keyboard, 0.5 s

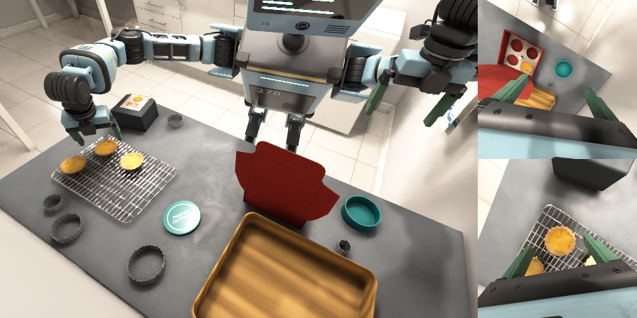R -402 549 548, -6 98 19, 96 1 29, 98. L 358 298 408, 0 100 0, 97 0 -24, 110. Base. Camera 628, 4 75 66, 100 -6 0

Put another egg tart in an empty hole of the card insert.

R> d3 f34 s3
